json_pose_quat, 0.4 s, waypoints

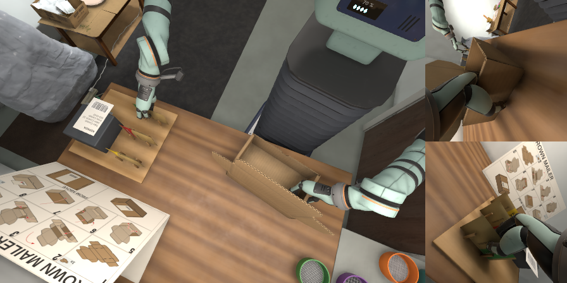R 491 -426 64, 3 -17 -98, 98 19 0, 6, tips 13 30 104, 18 48 105, 3 49 105. L 455 104 15, 38 0 -92, 0 100 0, 6, tips 12 -30 103, 17 -47 103, 3 -50 104. Base. Camera 633 -72 662, -27 -20 -94, -56 83 -2
{"right": {"position": [0.491, -0.426, 0.064], "rotation": [0.068, 0.635, 0.768, -0.056], "gripper": 0.006, "thumb": [0.013, 0.030, 0.104], "index": [0.018, 0.048, 0.105], "middle": [0.003, 0.049, 0.105]}, "left": {"position": [0.455, 0.104, 0.015], "rotation": [0.194, -0.002, 0.981, -0.002], "gripper": 0.006, "thumb": [0.012, -0.030, 0.103], "index": [0.017, -0.047, 0.103], "middle": [0.003, -0.050, 0.104]}, "base": [0.000, 0.000, 0.000]}

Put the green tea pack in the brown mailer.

{"right": {"position": [0.492, -0.427, 0.076], "gripper": 0.000, "thumb": [0.014, 0.039, 0.101], "index": [0.018, 0.042, 0.103], "middle": [0.003, 0.046, 0.104]}, "left": {"position": [0.456, 0.105, 0.007], "rotation": [0.192, -0.001, 0.981, 0.002], "gripper": 0.000, "thumb": [0.014, -0.038, 0.101], "index": [0.017, -0.045, 0.103]}}
